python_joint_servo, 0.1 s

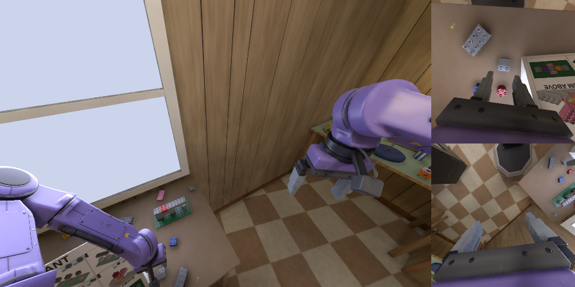R joints 153 54 60 118 -10 -118 96, 372 -201 489, 0 0 -100, 0 100 0, 94. L joints 117 53 12 141 -115 -52 135, 254 256 75, 0 1 -100, -48 88 1, 43. Torso joints 825. Base. Camera 135 12 794, 78 10 -61, 13 -99 0
right.servo_j([2.664, 0.938, 1.050, 2.055, -0.169, -2.059, 1.678])
right.gripper.move(0.094)
left.servo_j([2.045, 0.931, 0.210, 2.452, -2.009, -0.912, 2.352])
left.gripper.move(0.043)
torso.move(0.825)
base.move(0.000, 0.000, 0.000)

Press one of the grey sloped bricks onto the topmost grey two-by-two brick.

right.servo_j([2.664, 0.939, 1.049, 2.056, -0.170, -2.058, 1.678])
left.servo_j([1.868, 0.941, 0.277, 2.409, -2.144, -0.927, 2.503])
